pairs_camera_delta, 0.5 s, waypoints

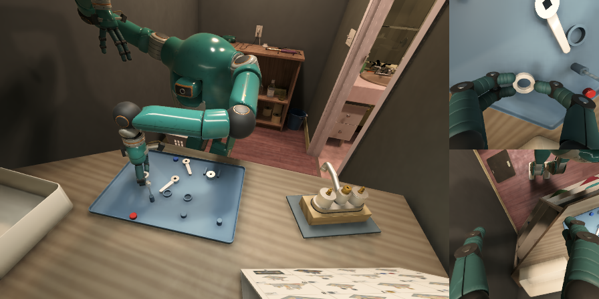R -442 -387 806, -6 78 62, 83 38 -40, 126, tips 0 -75 146, 12 74 147, -12 74 147. L -274 92 680, -7 78 62, 28 61 -74, 26, tips 0 23 129, 12 -20 131, -12 -20 131. Base. Camera 545, 7 -78 -63

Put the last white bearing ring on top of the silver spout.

R: position x=+1 y=-1 z=+0 rotation rx=+0.2 ry=-0.3 rz=+0.4 | L: position x=+42 y=-15 z=-25 grip=-15 thumb thumb_x=+0 thumb_y=-4 thumb_z=-2 index index_x=+0 index_y=+3 index_z=-1 middle middle_x=+0 middle_y=+3 middle_z=-1 | base forward=+0 left=+0 turn_left=+0.0
